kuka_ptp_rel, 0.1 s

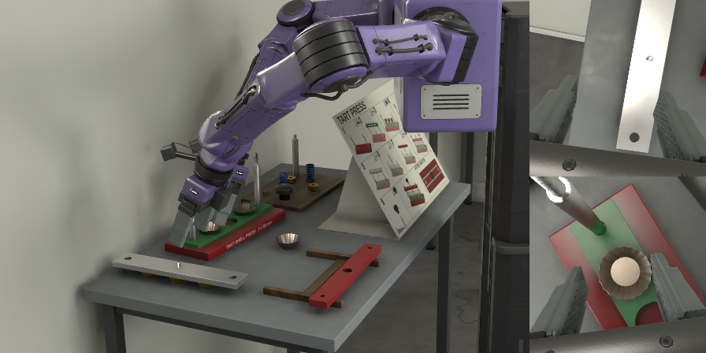R joints 87 27 60 96 48 45 37, 525 -32 69, 34 28 -90, 63 -77 0, 62. L joints 107 54 46 112 55 45 35, 525 222 133, 39 -16 -91, -37 -93 0, 74. Torso joints 829. Base. Camera 234 1738 723, 9 -95 -30, -100 -8 -4

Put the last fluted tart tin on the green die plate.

R: PTP_REL {A1 1.41, A2 1.40, A3 -1.40, A4 3.97, A5 1.03, A6 -1.67, A7 -4.20}
